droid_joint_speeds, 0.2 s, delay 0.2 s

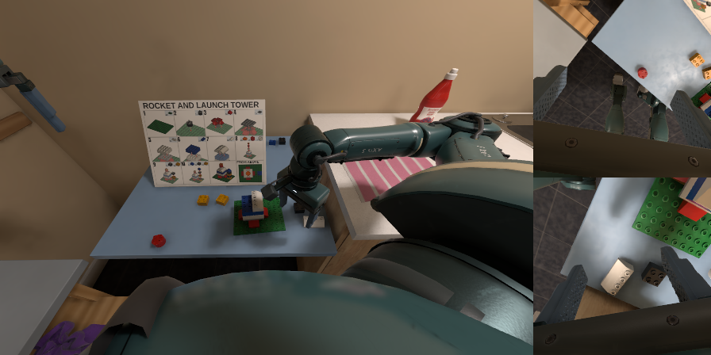R joints 66 70 -73 141 -99 93 -34, 286 -237 912, 0 0 -100, 97 24 0, 78. L joints 113 28 -94 61 -75 106 -145, 559 208 1140, 0 1 -100, 0 -100 -1, 110. Torso joints 380. Base. Head -30 46. Camera 99 -40 1309, 60 -35 -72, -50 -87 0

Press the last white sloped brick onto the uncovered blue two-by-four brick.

[-0.18, 0.47, -0.06, -0.08, -0.09, -0.30, -1.82, 0.29, 0.00, 0.00, 0.00, -0.01, 0.00, 0.00, -0.01, 0.00, 0.000, 0.000, 0.000, 0.00, 0.00, 0.00]
